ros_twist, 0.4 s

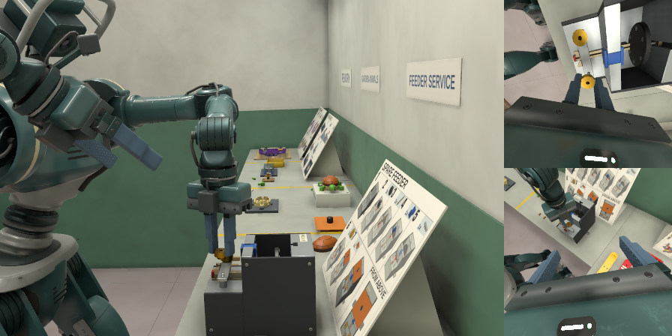R 343 -336 1161, 51 54 -67, 78 -63 8, 110. L 417 -117 958, -1 0 -100, 94 -35 -1, 24. Base. Camera 606 -964 1263, -15 97 -18, 99 14 -4

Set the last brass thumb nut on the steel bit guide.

right_twist: {linear: {x: 0.000, y: 0.000, z: 0.000}, angular: {x: 0.00, y: 0.00, z: 0.00}}
right_gripper: {position: 0.110}
left_twist: {linear: {x: 0.001, y: -0.010, z: -0.024}, angular: {x: -0.01, y: -0.02, z: 0.30}}
left_gripper: {position: 0.000}
cmd_vel: {linear: {x: 0.000, y: 0.000}, angular: {z: 0.000}}
